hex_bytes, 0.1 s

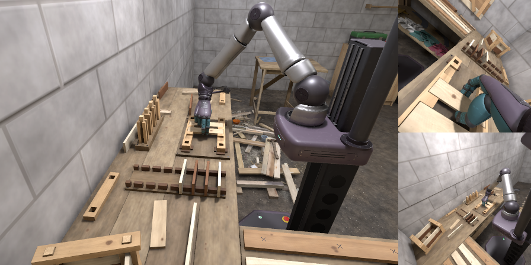R 45 567 984, -2 100 -2, -8 -2 -100, 40, tips 15 17 125, 23 72 126, 6 72 125, -10 43 56, -22 42 51. Base. Camera 606, 1 51 86, 100 -3 0

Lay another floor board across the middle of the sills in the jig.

8008008008008008007BE7FE7E78017FF82F7F98008218028017F081A7FC7F380E800800800
